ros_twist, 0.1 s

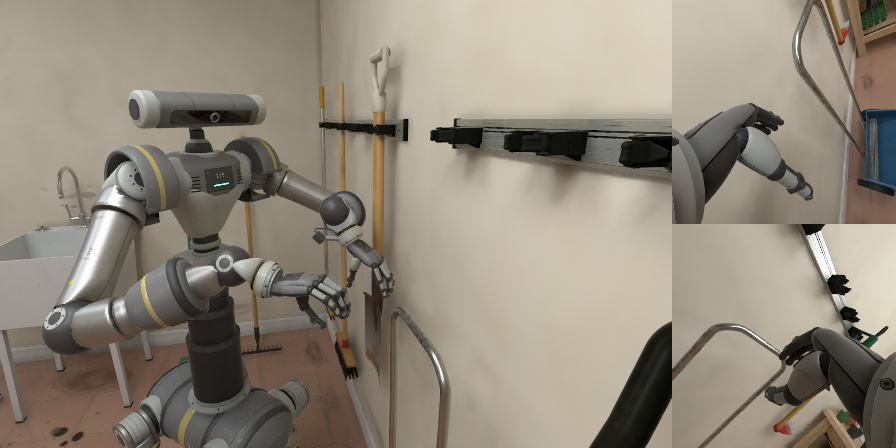R 605 -164 1100, 57 17 -80, 75 30 60, 41, tips 13 13 104, 18 66 106, 3 67 105, -10 67 102, -23 68 92. L 540 71 1043, 0 0 -100, -100 0 0, 81, tips 13 10 103, 18 -89 104, 3 -89 105, -11 -90 102, -24 -88 86. Camera 956 -660 1434, -54 80 -27, 83 56 -2

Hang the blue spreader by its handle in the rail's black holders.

right_twist: {linear: {x: 0.116, y: 0.082, z: 0.026}, angular: {x: 0.10, y: -0.57, z: 0.31}}
right_gripper: {position: 0.038}
right_thumb: {thumb_x: -0.004, thumb_y: -0.070, thumb_z: 0.010}
right_index: {index_x: 0.000, index_y: 0.029, index_z: 0.005}
right_middle: {middle_x: 0.000, middle_y: 0.000, middle_z: 0.000}
right_ring: {ring_x: 0.000, ring_y: 0.000, ring_z: 0.000}
right_little: {little_x: 0.000, little_y: 0.000, little_z: 0.000}
left_twist: {linear: {x: 0.000, y: 0.000, z: 0.000}, angular: {x: 0.00, y: 0.00, z: 0.00}}
left_gripper: {position: 0.081}
left_thumb: {thumb_x: 0.000, thumb_y: 0.000, thumb_z: 0.000}
left_index: {index_x: 0.000, index_y: 0.000, index_z: 0.000}
left_middle: {middle_x: 0.000, middle_y: 0.000, middle_z: 0.000}
left_ring: {ring_x: 0.000, ring_y: 0.000, ring_z: 0.000}
left_little: {little_x: 0.000, little_y: 0.000, little_z: 0.000}
